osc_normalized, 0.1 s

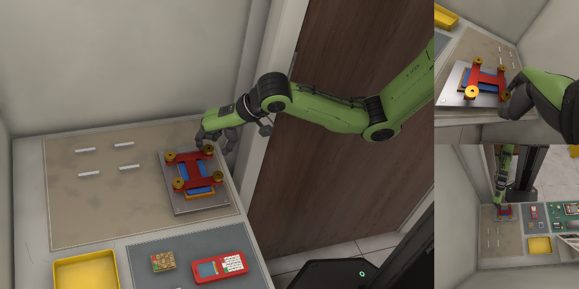R 513 -233 880, 0 0 -100, 96 -26 0, 24, tips 15 21 124, 15 78 126, 6 44 74, -10 40 66. Base. Camera 670 476 1706, -15 -65 -74, -99 10 11

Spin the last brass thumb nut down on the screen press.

[-0.027, -0.007, -0.001, 0.001, -0.001, -0.005, 0.55, 0.000, 0.000, 0.000, 0.001, -0.009, 0.000, 0.000, 0.000, 0.000, 0.000, 0.000, 0.000, 0.000, 0.000, -0.002]
